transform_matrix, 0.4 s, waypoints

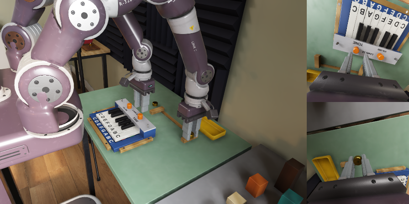R 451 -257 84, 1 -1 -100, -100 -2 -1, 24. L 387 -40 94, 0 0 -100, -11 99 0, 33. Base. Camera 16 -668 541, 48 71 -50, 84 -54 5
right matrix: 0.016 -1.000 0.010 0.451 -1.000 -0.016 -0.009 -0.257 0.009 -0.010 -1.000 0.084; gripper: 0.024
left matrix: -0.994 -0.111 -0.003 0.387 -0.111 0.994 0.003 -0.040 0.003 0.004 -1.000 0.094; gripper: 0.033
base: 0.000 0.000 0.000

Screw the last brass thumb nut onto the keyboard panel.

right matrix: 0.499 -0.867 0.007 0.424 -0.867 -0.499 -0.004 -0.205 0.007 -0.005 -1.000 0.109; gripper: 0.012
left matrix: -0.708 -0.706 -0.001 0.453 -0.706 0.708 -0.001 0.011 0.001 0.001 -1.000 0.094; gripper: 0.040
base: -0.001 0.000 0.000
